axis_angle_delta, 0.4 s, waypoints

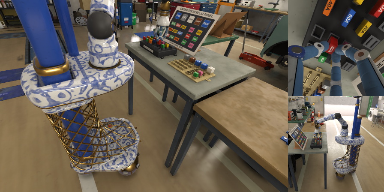R 523 152 945, -1 0 -100, 100 1 -1, 7, tips 0 -23 146, 5 3 145, -5 3 146. Base. Camera -129 -655 1254, 44 64 -63, 85 -52 7

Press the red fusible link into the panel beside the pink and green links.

position: 0.0 -0.1 -0.3; rotation: 0.83 -0.48 0.30 0.2; gripper: 2.7; thumb: 0.0 2.6 -1.4; index: -3.1 -1.8 -2.9; middle: 3.1 -1.8 -3.0
base: 0.0 0.0 0.0
